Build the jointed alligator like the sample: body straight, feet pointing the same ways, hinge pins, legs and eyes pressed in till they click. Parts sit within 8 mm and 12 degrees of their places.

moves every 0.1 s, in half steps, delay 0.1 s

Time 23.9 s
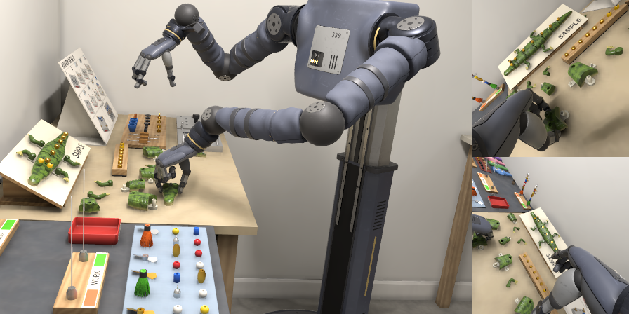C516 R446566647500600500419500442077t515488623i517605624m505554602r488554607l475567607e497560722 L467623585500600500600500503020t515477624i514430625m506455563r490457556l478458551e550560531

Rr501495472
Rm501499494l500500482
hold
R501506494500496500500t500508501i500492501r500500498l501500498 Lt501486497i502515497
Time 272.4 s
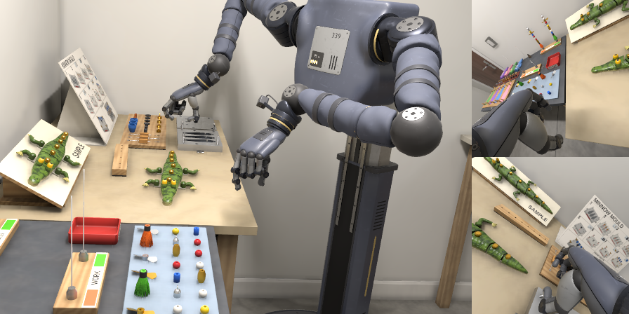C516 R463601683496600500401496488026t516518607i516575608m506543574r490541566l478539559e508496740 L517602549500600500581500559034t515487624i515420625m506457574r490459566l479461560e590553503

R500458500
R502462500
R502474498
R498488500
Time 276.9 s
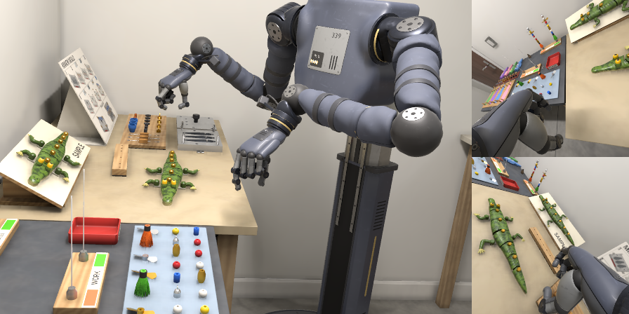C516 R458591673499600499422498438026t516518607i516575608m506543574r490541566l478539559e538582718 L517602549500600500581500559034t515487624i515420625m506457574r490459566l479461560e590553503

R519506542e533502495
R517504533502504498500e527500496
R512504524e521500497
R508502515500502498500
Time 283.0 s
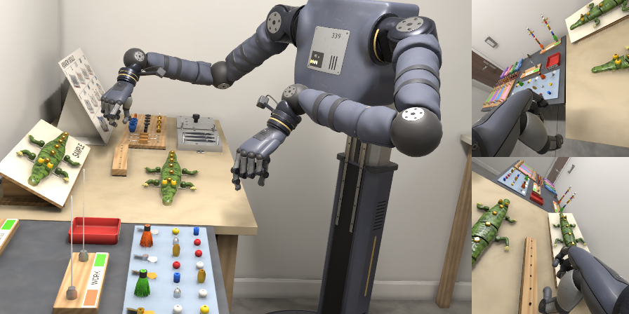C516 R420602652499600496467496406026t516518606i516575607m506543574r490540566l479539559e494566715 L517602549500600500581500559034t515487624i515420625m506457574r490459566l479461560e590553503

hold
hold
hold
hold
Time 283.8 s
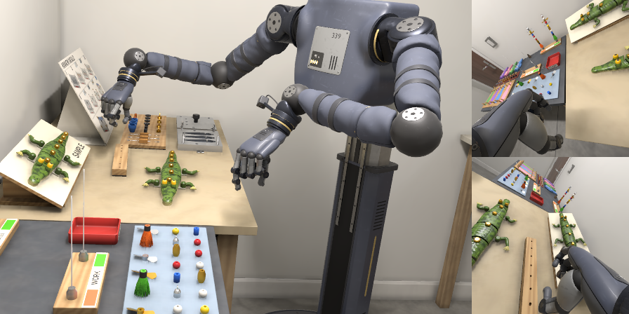C516 R420602652499600496467496406026t516518606i516575607m506543574r490540566l479539559e494566715 L517602549500600500581500559034t515487624i515420625m506457574r490459566l479461560e590553503

done
